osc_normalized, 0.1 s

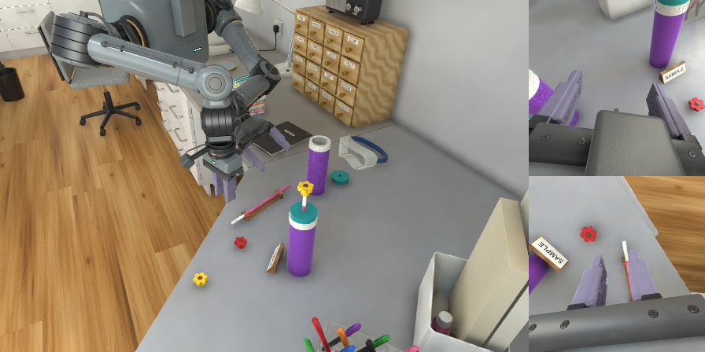R 530 -368 979, 0 -1 -100, -98 22 0, 30. L 580 -215 1020, 88 -16 -44, -31 -90 -29, 84. Base. Camera 996 -902 1567, -43 67 -61, 84 54 -1

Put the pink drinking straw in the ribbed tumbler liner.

[-0.002, 0.047, -0.095, 0.000, 0.000, 0.000, 0.37, 0.129, 0.093, 0.080, 0.057, 0.009, 0.030, -0.78, 0.000, 0.000, 0.000]
